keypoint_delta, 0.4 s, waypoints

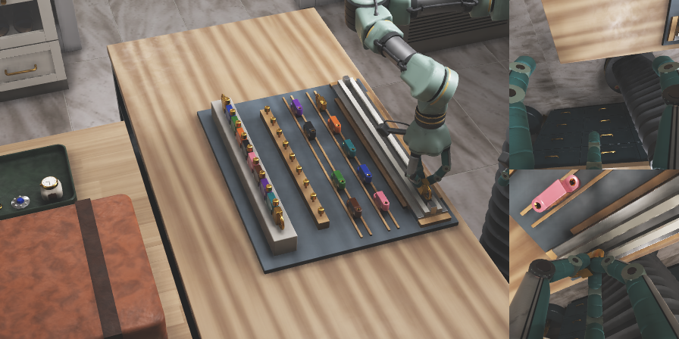R 334 1183 1261, 2 100 -6, 69 3 72, 5, tips 0 -14 146, 3 1 144, -12 8 146. L 463 961 955, 0 100 0, -64 0 77, 142, tips 0 82 147, 71 -41 147, -71 -41 147. Base. Camera 2136, -1 67 74, 100 2 0

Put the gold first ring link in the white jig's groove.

R497515512510498482503499474t500506497i499499500m505492496 L500500502499499499499499499 B500500500
